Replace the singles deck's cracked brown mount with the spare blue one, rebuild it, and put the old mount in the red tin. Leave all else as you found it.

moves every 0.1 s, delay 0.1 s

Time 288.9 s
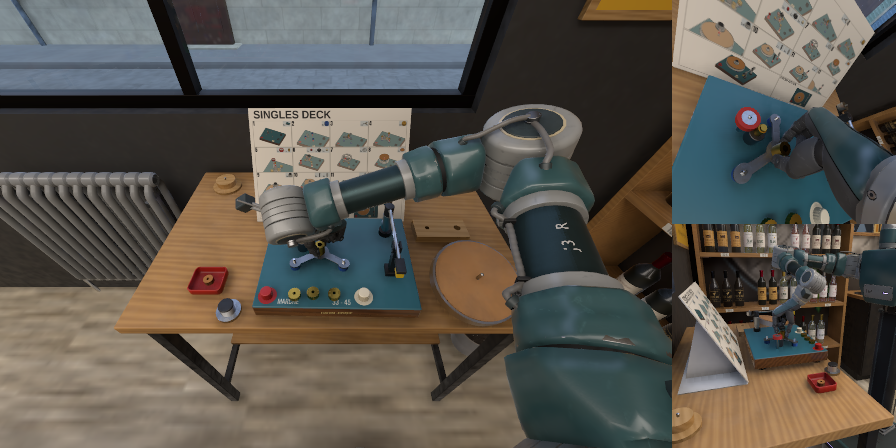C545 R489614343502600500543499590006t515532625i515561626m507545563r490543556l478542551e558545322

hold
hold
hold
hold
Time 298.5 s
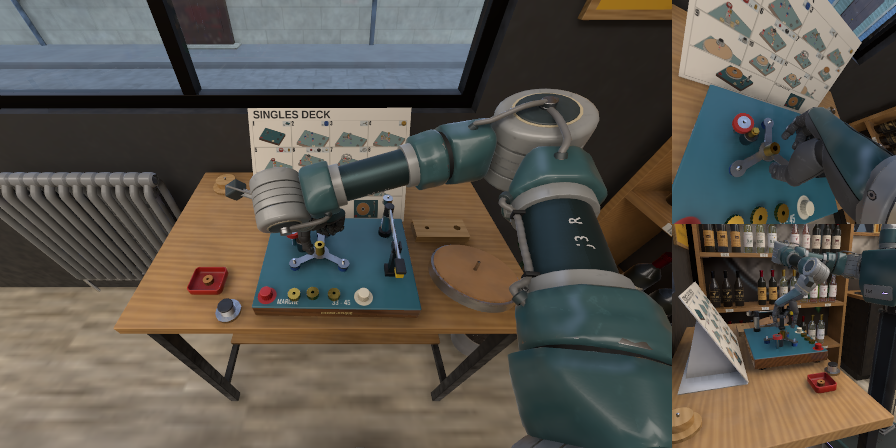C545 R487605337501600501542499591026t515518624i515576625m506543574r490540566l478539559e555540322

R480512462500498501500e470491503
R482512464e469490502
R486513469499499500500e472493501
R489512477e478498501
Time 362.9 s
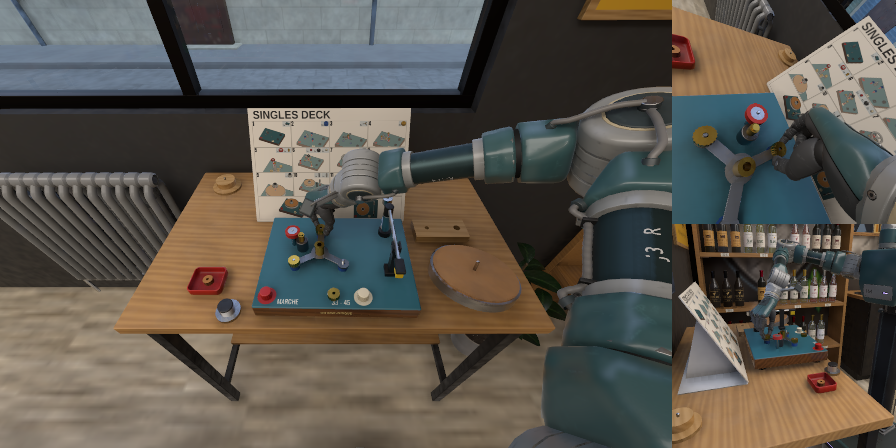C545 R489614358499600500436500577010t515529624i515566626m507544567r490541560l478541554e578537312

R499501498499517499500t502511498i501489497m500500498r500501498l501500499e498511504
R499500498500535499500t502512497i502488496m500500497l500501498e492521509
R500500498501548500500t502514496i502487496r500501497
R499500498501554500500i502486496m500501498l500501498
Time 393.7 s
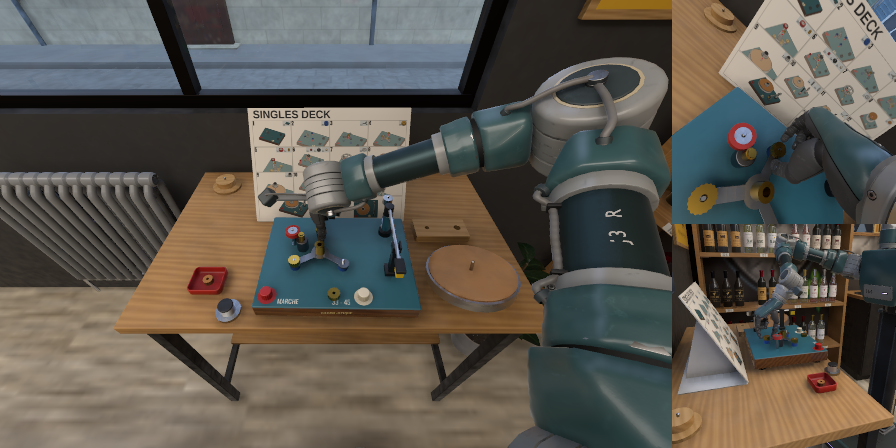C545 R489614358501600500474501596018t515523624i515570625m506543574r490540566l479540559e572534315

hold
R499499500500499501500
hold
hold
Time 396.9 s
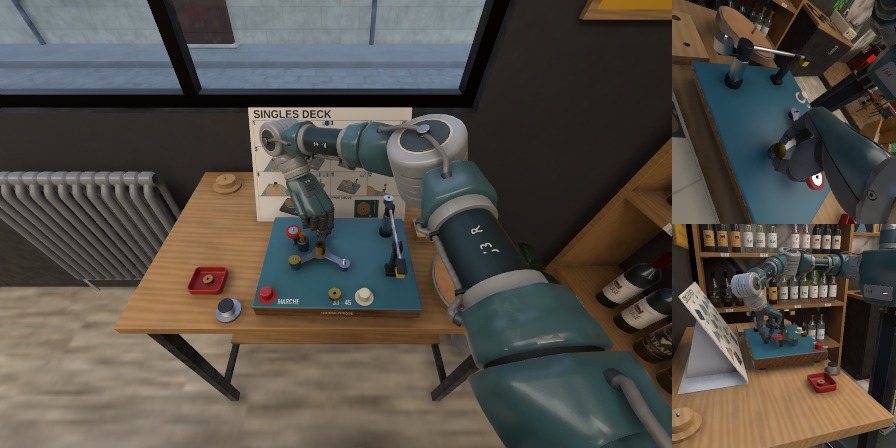C545 R489615357501600500541500409010t514529624i515563625m506545562r490543556l479541551e532550324

R501500500501554501500
R501500500501549501500
R501499500500530501500
R501499500500511501500
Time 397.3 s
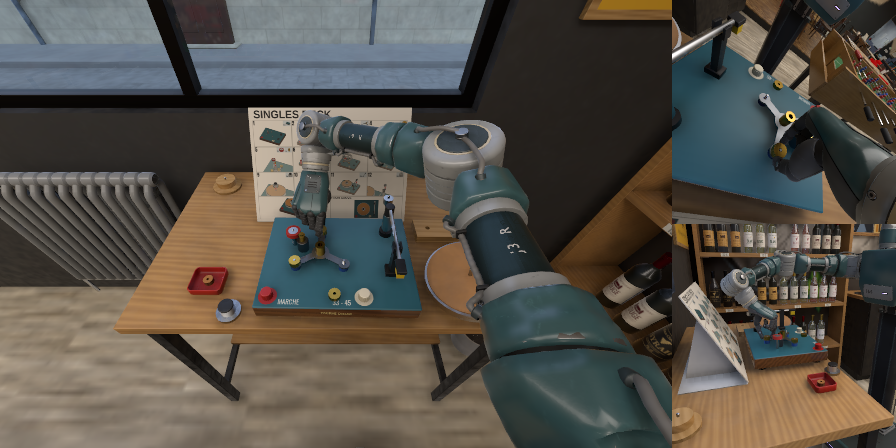C545 R489615358501600500471500404010t513529624i515563625m506545562r490543556l479541551e545551324

Rt506515496i502487496
R500499499
hold
R501499499501499500500t503510498i501492498
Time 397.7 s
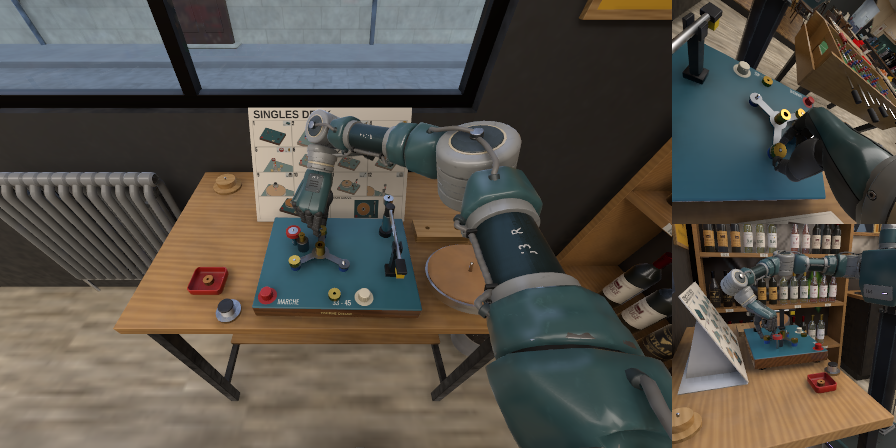C545 R489614358500600499468499405010t514529624i515563625m506545562r490543556l479541551e546551324

R501499499501495500500t500502500i500498500
R501499499500485501500t500499500i500501500
R501500499500468501500t500499500i500501500
R500500499500455500500t500498500i500502500
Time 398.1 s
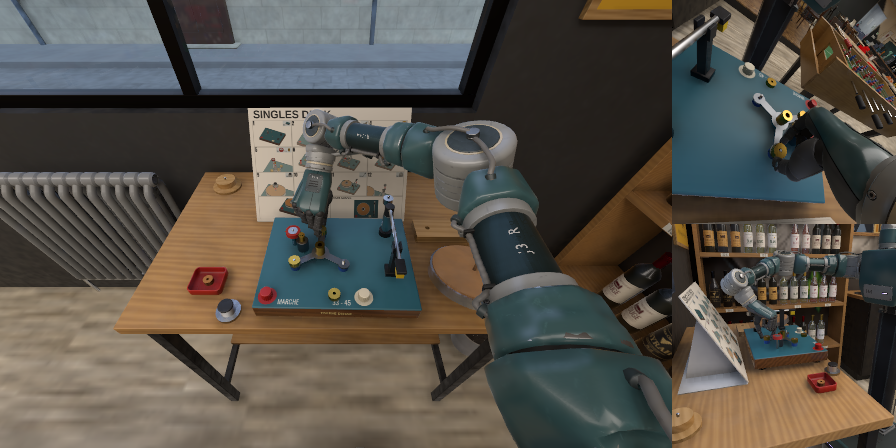C545 R489614358500600499483499401013t514527624i515565626m506545562r490543556l479541551e540551325

R498499499500449500500t500498500i500502500
R499499499500448500500t500496500i500503500
R500499498500448500500t500498500i500503500m500499503r500498502l500499501e481488498
R500499498500448500500t501499500m500499506r500499504l500499503
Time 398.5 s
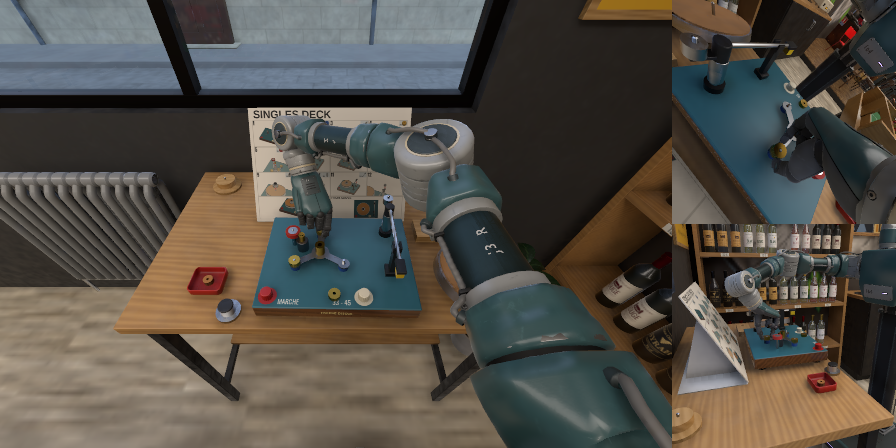C545 R489615358499600499554500416017t514524624i515568626m506545562r490543556l479541551e530549324

R500499499500448500500r500497504l501498506
R500499499500448499500i500501500m500501505r500499506l501499505
R500499499500448499500m500501504r500499503l500500503
R500499499500449500500m500500502r500500502l500500503
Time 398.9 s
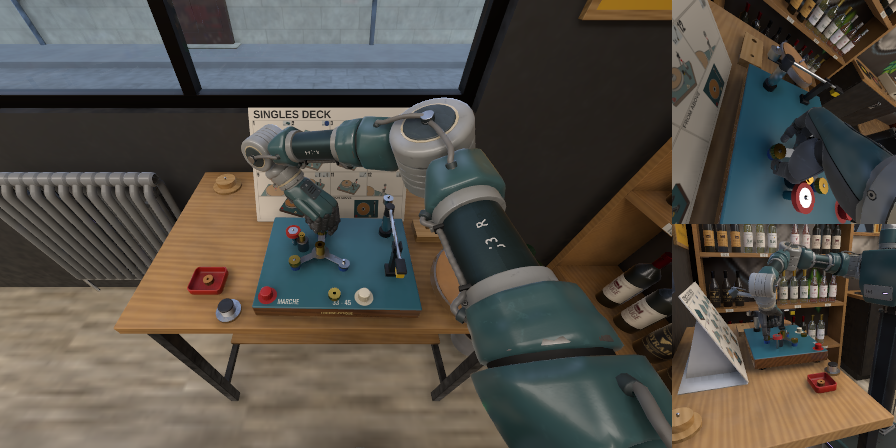C545 R489615358500600500597500477018t515524624i515570626m506545569r490540562l479539557e532541324

R501499499500449500500m500500502r500500502l500500502
R500499499500449500500m500500502
R499500499499449500500r500500502l500500501e528483495
R499500499499449500500m500500502r500500502
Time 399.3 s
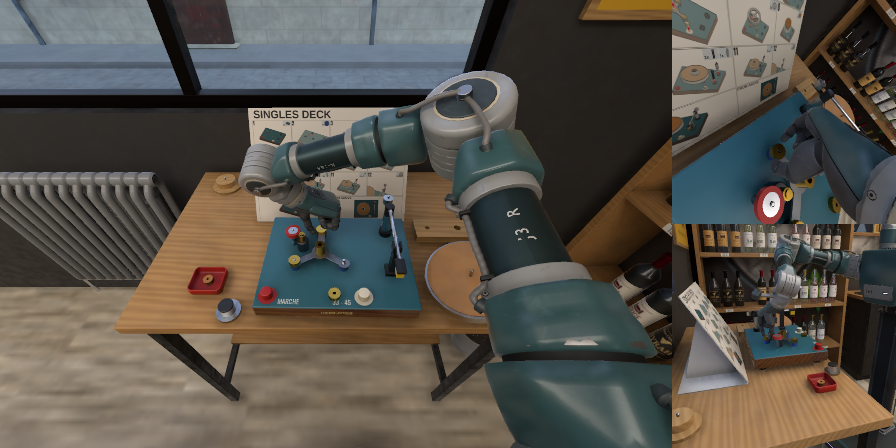C545 R490615358500600500586500551019t515524624i515570626m506545572r490540564l479539559e542534322

R500499499500448500500
R500499499500448501500m500499501
R500500499499449501500m500499501
R499500499499449500500
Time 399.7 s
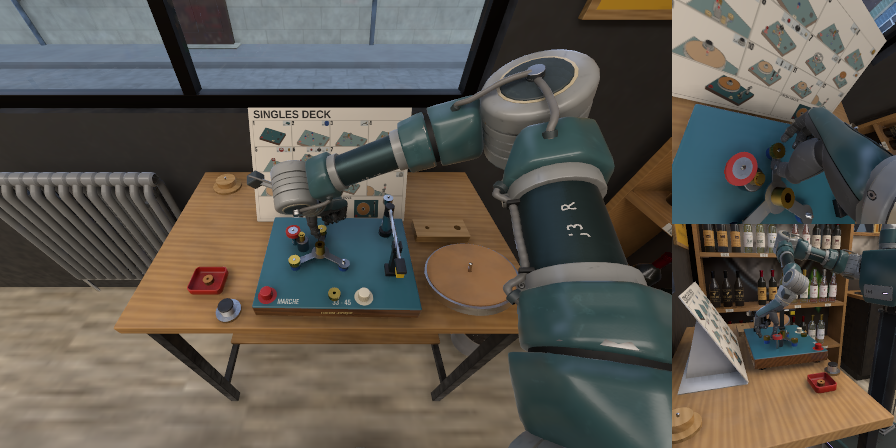C545 R490614358500600499526500597018t515524624i515570626m507544573r490540566l478539559e560531319

R499500499500449500500e546513487
R499500500500455501500
R500500501500474501500
hold
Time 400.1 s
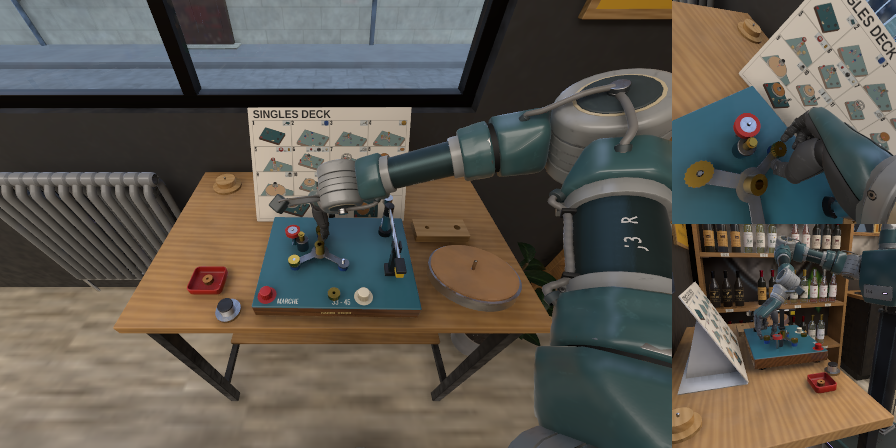C545 R489614358501600500459500591018t515524624i515570626m507543574r490540566l478539559e573534314

R499499499500500501500
hold
hold
hold
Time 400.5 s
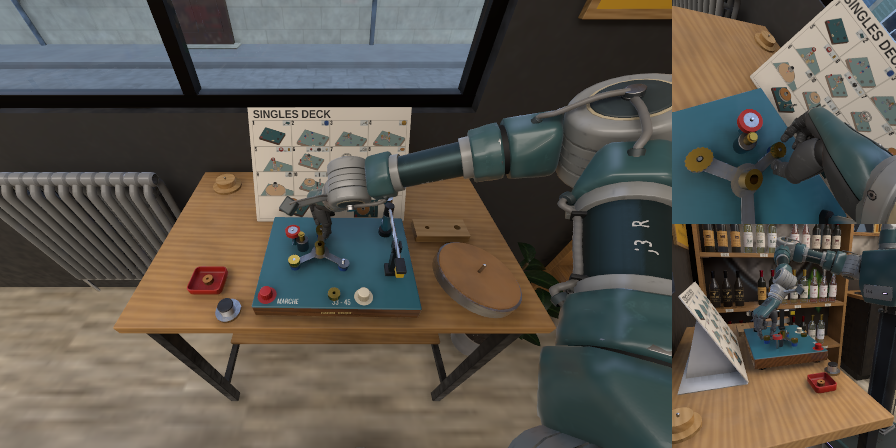C545 R489614358500600500457500590018t515524624i515570626m507543574r490540566l478539559e574534314

Rt500505500i500494500
hold
Rt500505500i500494500
Ri500496499
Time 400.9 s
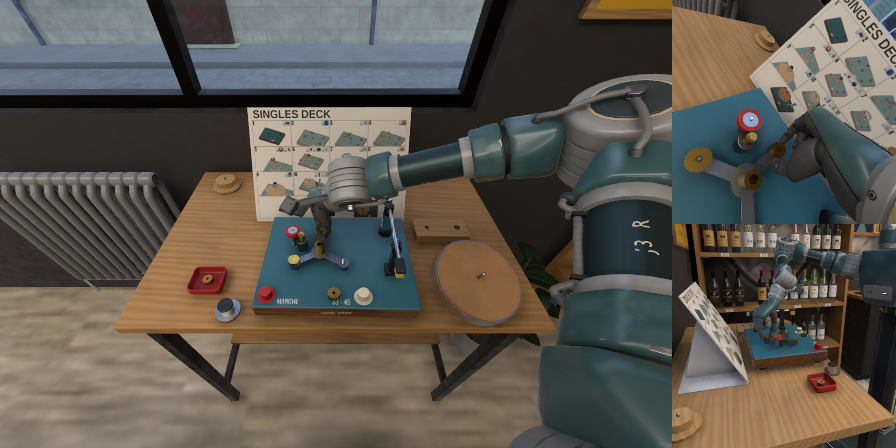C545 R489614358500600500457500591012t515528624i515566626m507543574r490540566l478539559e574535314

Rt501507498i501491497m500500498r500500499l501500499
Rt501510497i502489497m500500497r500500497l501500497
R500500499500510500500t501510497i502489497m500500497
R499500498500530500500t501510497m500500497r500500497l501500497
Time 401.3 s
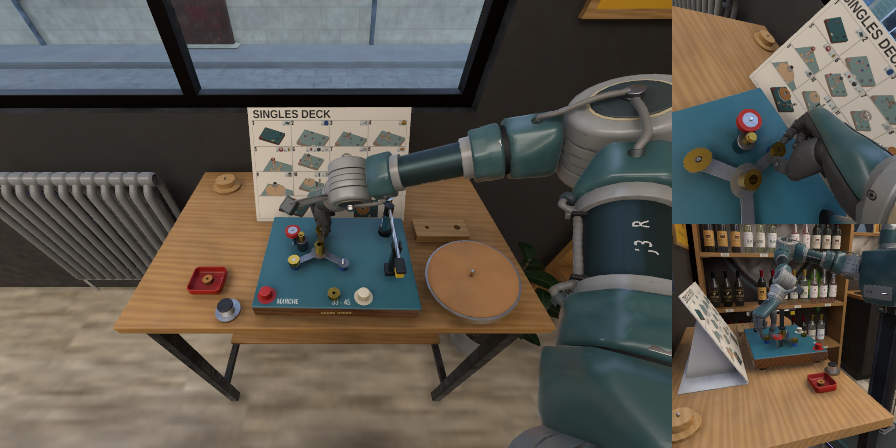C545 R489614358500600500459500591010t515529624i515564625m507544572r490540564l479539557e573535314

R499499498500547499500t501511497i501488496m500500497r500500497l500500498
R499499499501553499500t502513497i502486496m500500497l500500498e457497515
R499499499501554499500t502515496i502484495m500500497r500500497l500500498
R499498499501554499500t503518495i503483495m500500497l500501498
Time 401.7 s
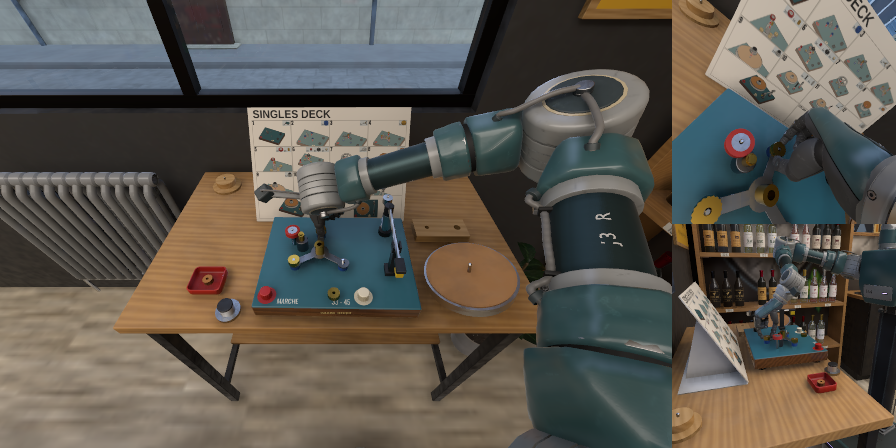C545 R490614358499600500524500597009t514529624i516563625m507544568r490540561l479539555e557534320

R499499499500554499500t504520494i503483494m500500497r500501497l500501498
R499499499501554499500m500500497l500501498
R499499499501555499500t504517495i502485495
R499499499500555500500t504516495i501487495m500501498r499501499l500501499e464508503
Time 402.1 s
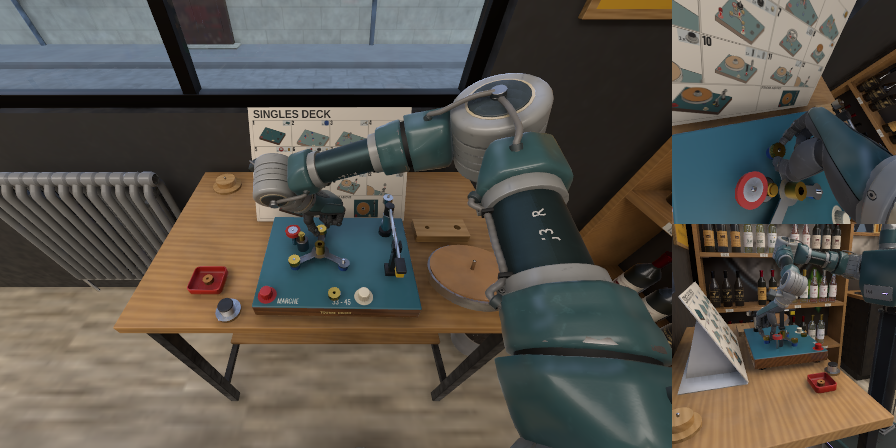C545 R490614358500600500586500551009t513529624i516562625m507544564r491541557l479541552e541540324

R499499500500554500500t505516496i501488496l500501499e466505501
R499498500501554499500t505515496r499501499e471505499
R500498500501555499500t505517495i502486496r500501499e477510500
R500498500501555500500
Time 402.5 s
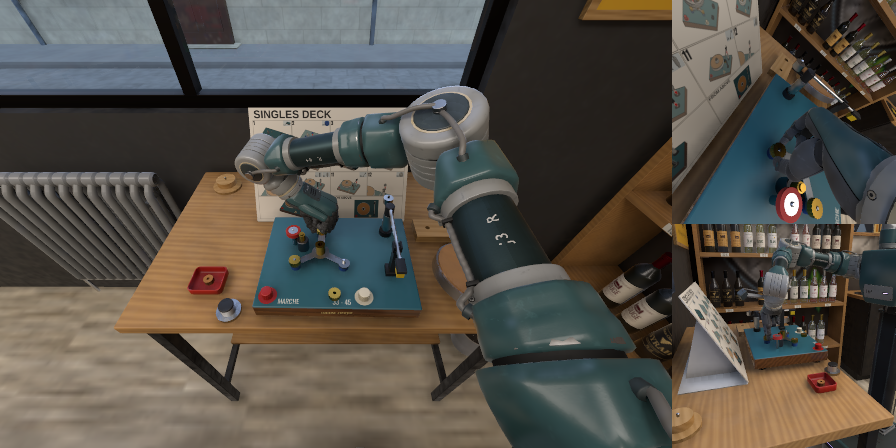C545 R489614357500600500597500474010t513529624i515563625m507545563r490542556l478542551e529542324

R500499500500544500500r500501499
R500499499500523500500t506515496i502487496
Rt507514496i502488496
Rt507513497i502489497
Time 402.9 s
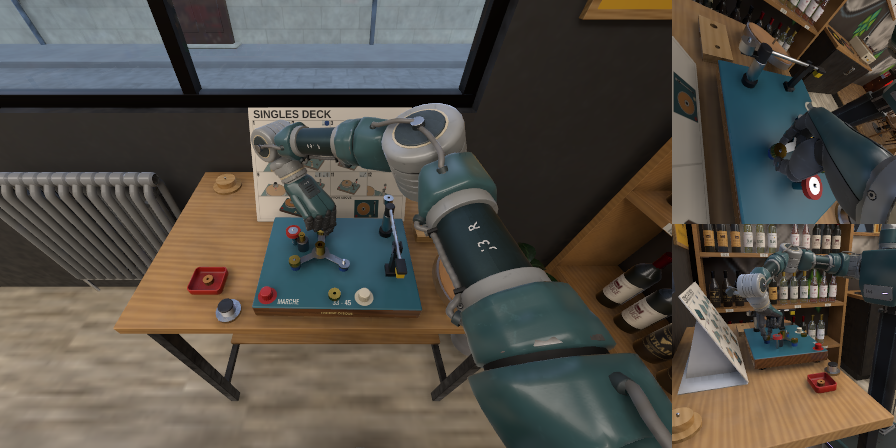C545 R489615357501600500572499431010t512529624i515563625m507545563r490543556l478542551e528546324

R500499499500501501500
hold
hold
Rt507512497i501490497
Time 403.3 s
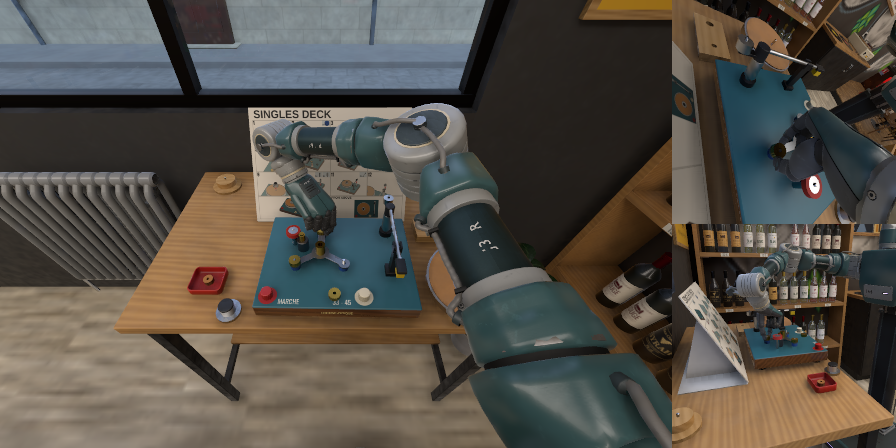C545 R489615358500600500572500431010t513529624i516563625m507545563r490543556l478542551e529546324

R500499499500511500500
R500499499501531500500i500491497
R500499500501546500500t506511497
R500500499500551500500e517508502
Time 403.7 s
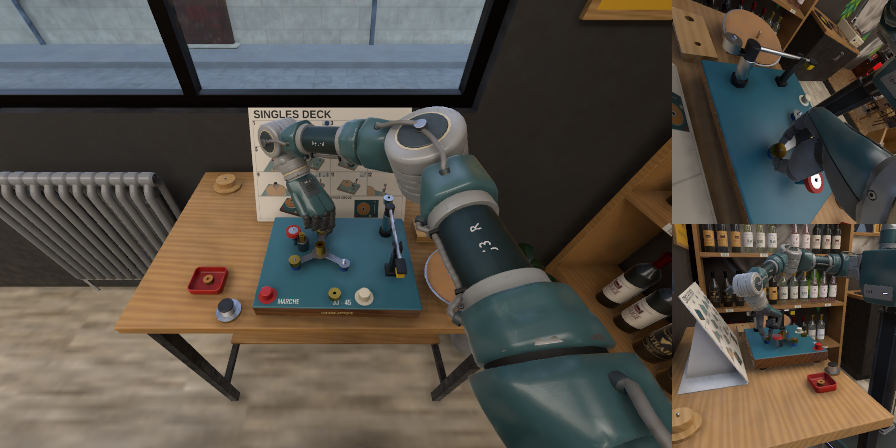C545 R489615358500600500549500413010t514529624i515564625m507545563r490543556l478542551e532549324

R499500499500552500500t506514496i501488496
R498499499501552500500t504517495i502485495
R497499499500541501500t503518494i503482494
R496499499500520501500t501517495i503482494
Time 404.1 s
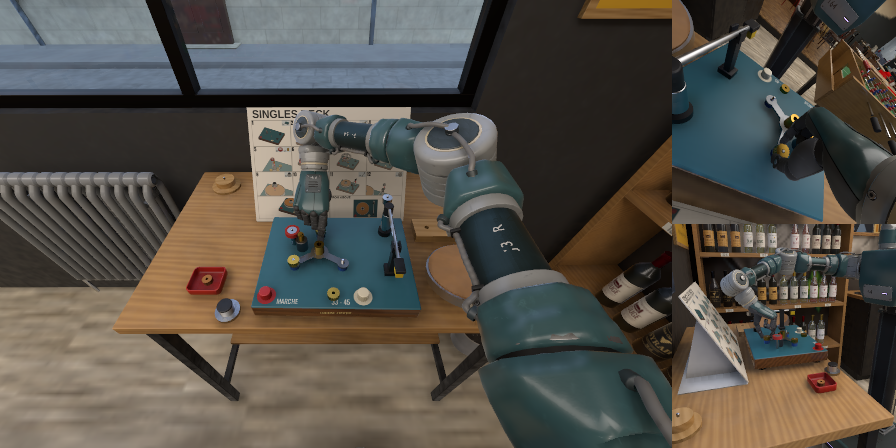C545 R489614358501600500477500403007t518532624i515564625m507545563r490543556l478542551e544549325

R498500499500494499500 B500500500
hold
R497499500501495500500t499514495i503482494
hold
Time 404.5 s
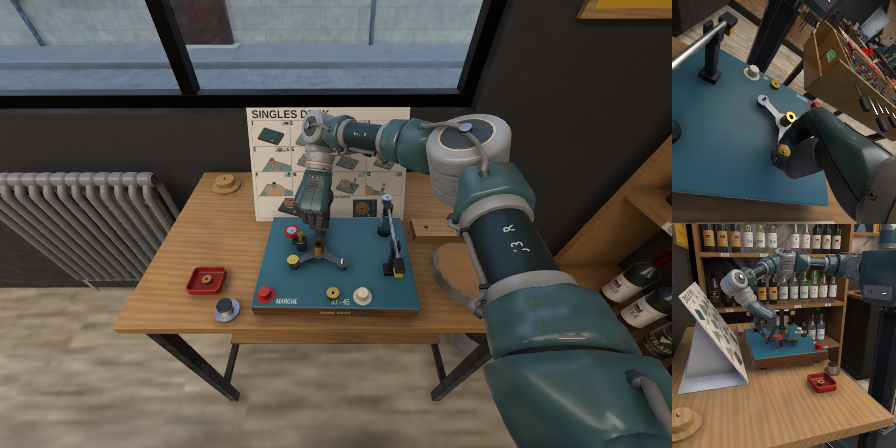C545 R490614358502600499476499403005t521534623i516563625m507545563r490543556l478542551e543549325

Rt496513495
Rt496511496i502484495
hold
Rt496510497i501485495
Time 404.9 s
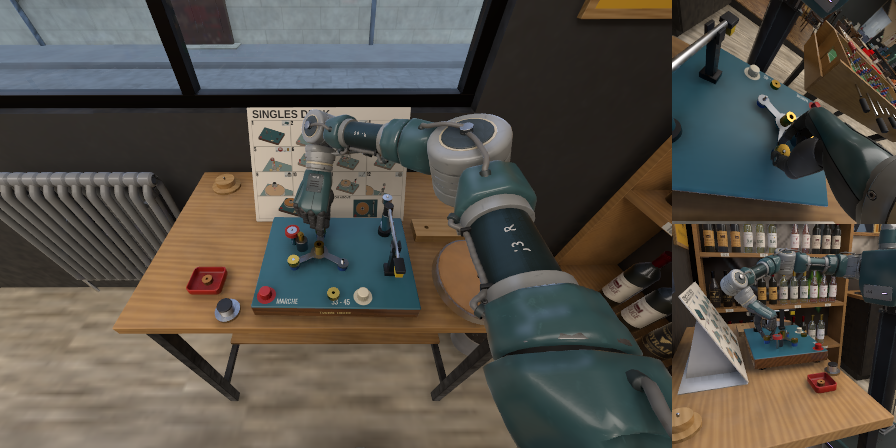C545 R490614358502600499476500403005t520534623i517563625m507545563r490543556l478542551e543549325

Rt495509497
Rt495507498i501487496
Rt495507498i501488497
Rt495506498i501489497
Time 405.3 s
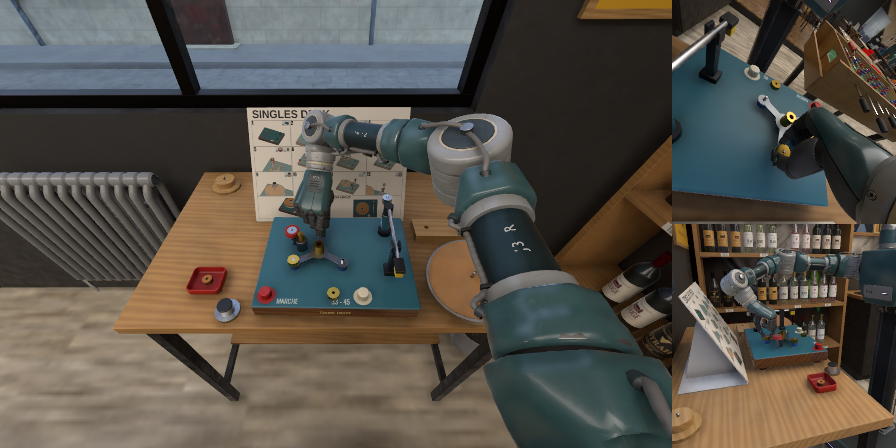C545 R490614358502600499476500403005t519533624i516563625m507545563r490543556l478542551e543549325

Ri501490497
R499500499500500500500t494505498
hold
hold
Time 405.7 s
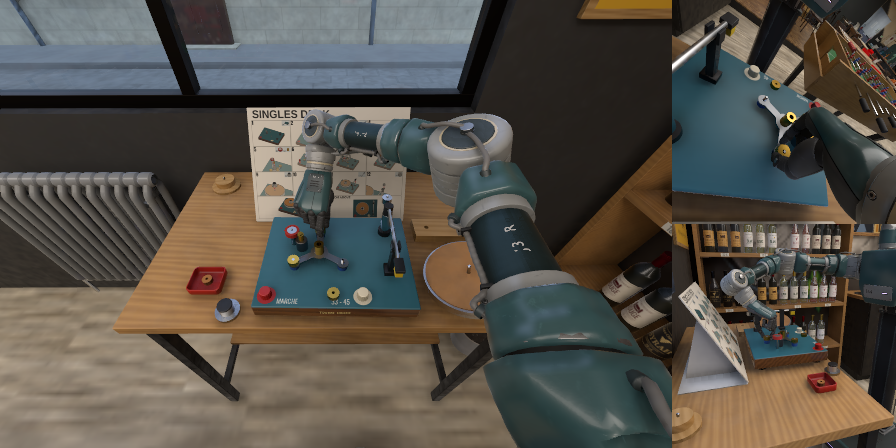C545 R490614358502600499476499403006t518533623i515563625m507545563r490543556l478542551e543549325

hold
Rt497504499i501493498
Rt499501500i500498500
Rt500499500i500501500
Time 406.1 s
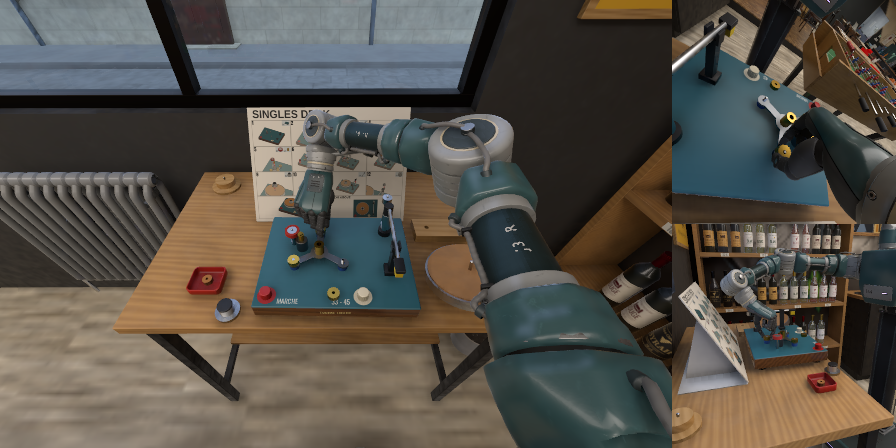C545 R490614358502600499475499403007t518532624i515563625m507545563r490543556l478542551e543549325

Rt500499500i500501500
Rt499498500i500502500
Rt499497500i500502500
Rt499493500i500506500m500500502r500499502l500499501
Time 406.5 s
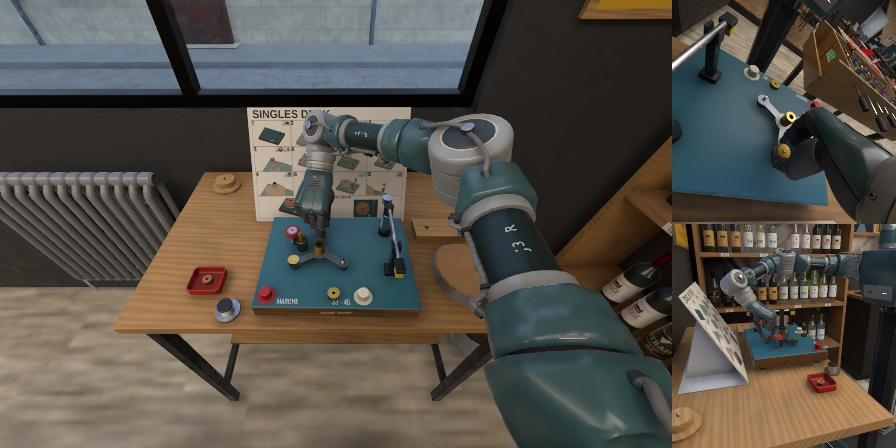C545 R490614358502600499476499403010t518530624i515566626m507545563r490543556l478542551e543549325

Rt498489500i500511499m500499506r500499504l500498504
Ri500512500m500498507r500497504l501497504
Rt498494501i500508500m499499507r500499505l501499505
R500499498i500501500m499500505
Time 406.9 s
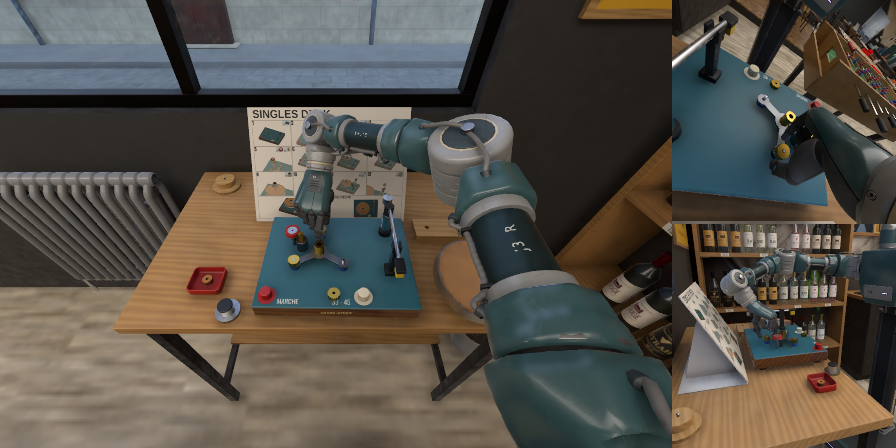C545 R490614358502600499476500403025t516520624i515577625m507543569r490540560l478539555e543549325

Ri500498500m500501504r500500502l500500503
Rr500500502
R498499499i500498500r500500502l500500502
R498498499501499500500r500500502
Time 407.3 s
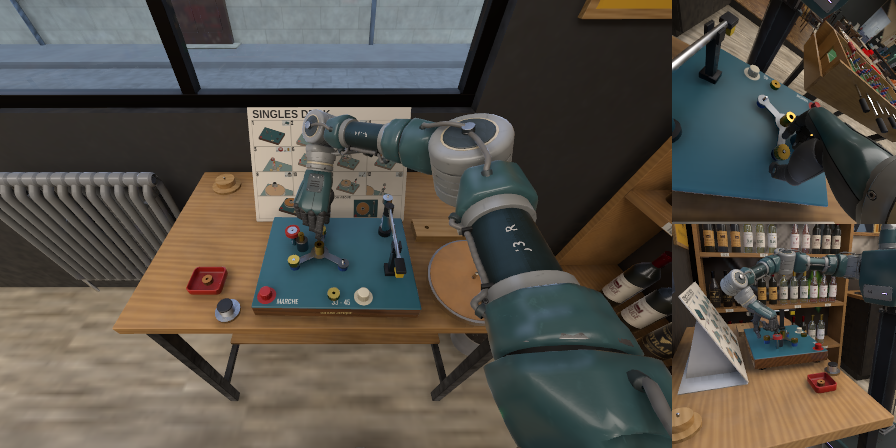C545 R490614358502600499476500403027t515518625i515576625m507544574r490540563l478539558e543549325

R498495499r500500502
R499490499500498501500
R499485498500493501500
R500484494500486500500
